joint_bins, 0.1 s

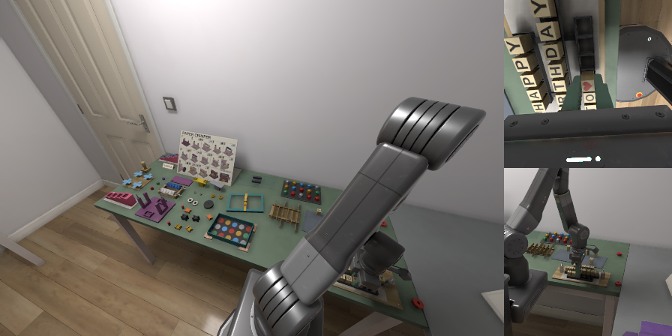R joints 38 43 119 0 18 -129, 274 -250 45, 0 0 -100, -100 -1 0, 17. Torso joints 475. Base. Camera -87 28 751, 75 27 -60, 34 -94 0

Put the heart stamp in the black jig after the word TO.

128 128 128 128 128 128 74 128 128 128 128
